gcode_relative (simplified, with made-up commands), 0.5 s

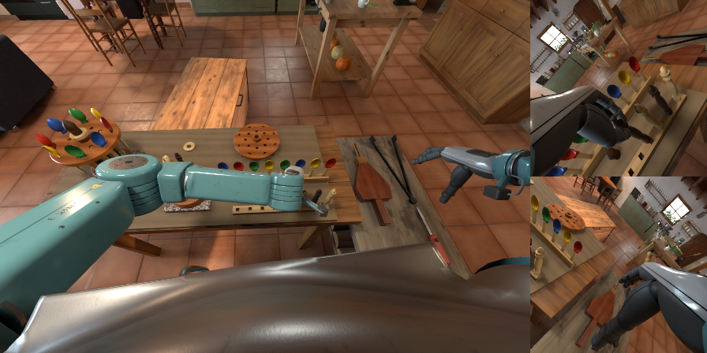R 295 -469 266, 0 0 -100, 100 0 0, 96, tips 15 -12 123, 21 106 124, 4 106 125. L 355 -124 164, 0 -1 -100, -93 38 -1, 11, tips 16 -34 124, 22 -61 125, 4 -58 125. Base. Camera 103 -9 682, 52 -7 -85, -13 -99 0

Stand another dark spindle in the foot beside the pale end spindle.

T2 G91 G1 X21.0 Y68.0 Z37.8 A-0.1 B-0.2 C-8.6 S0.0
T2 M100 (thumb) 0.1 4.8 1.4
T2 M100 (index) -0.3 -2.4 0.8
T2 M100 (middle) -0.3 -1.1 0.3
